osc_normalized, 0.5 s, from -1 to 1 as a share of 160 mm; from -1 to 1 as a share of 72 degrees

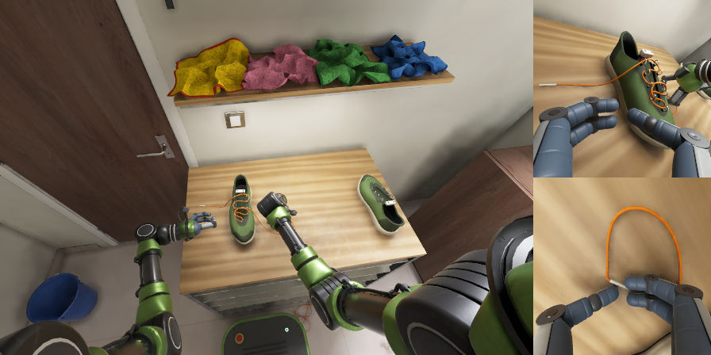R 547 -122 880, 0 0 -100, -84 55 0, 7, tips 0 -13 129, 12 11 130, -12 12 130. L 541 143 973, 55 -67 -50, -52 -74 41, 10, tips 0 14 130, 12 -13 130, -12 -13 131. Base. Camera 107 -10 1787, 59 -9 -80, -15 -99 0

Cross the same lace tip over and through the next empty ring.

[0.000, -0.004, -0.002, 0.000, 0.000, 0.000, 1.00, 0.000, 0.042, 0.000, 0.000, -0.042, 0.000, 0.000, -0.042, 0.000, 0.000, 0.000, 0.000, 0.000, 0.000, 0.000, 0.83, 0.000, 0.000, 0.000, 0.000, 0.000, 0.000, 0.000, 0.000, 0.000, 0.000, 0.000, 0.000]
